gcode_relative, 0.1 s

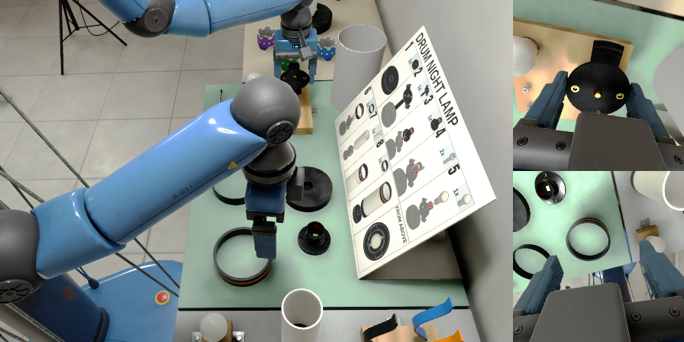R 461 12 1015, 0 0 -100, 0 -100 0, 94. L 464 508 884, 0 0 -100, 99 13 0, 72. Base. Camera 509 -318 1554, -12 61 -78, 99 13 -5

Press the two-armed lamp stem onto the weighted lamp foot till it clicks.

T2 G91 G1 X0.0 Y0.0 Z0.0 A0.1 B-0.1 C0.0 S61.5
